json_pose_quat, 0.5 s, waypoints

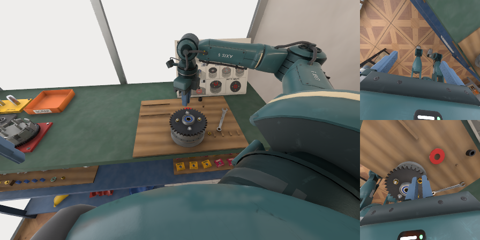R 421 -336 140, 1 0 -100, 37 -93 0, 12. L 377 177 261, 0 0 -100, 0 -100 0, 110. Base. Head -38 47. Camera 92 -49 490, 54 -42 -73, -61 -79 0
{"right": {"position": [0.421, -0.336, 0.140], "rotation": [0.002, 0.982, 0.190, 0.003], "gripper": 0.012}, "left": {"position": [0.377, 0.177, 0.261], "rotation": [0.000, 1.000, 0.001, 0.000], "gripper": 0.110}, "base": [0.000, 0.000, 0.000], "head": [-0.662, 0.814]}

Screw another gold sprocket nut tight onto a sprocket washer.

{"right": {"position": [0.399, -0.328, 0.128], "rotation": [0.000, 0.965, 0.262, 0.001], "gripper": 0.000}, "head": [-0.659, 0.813]}
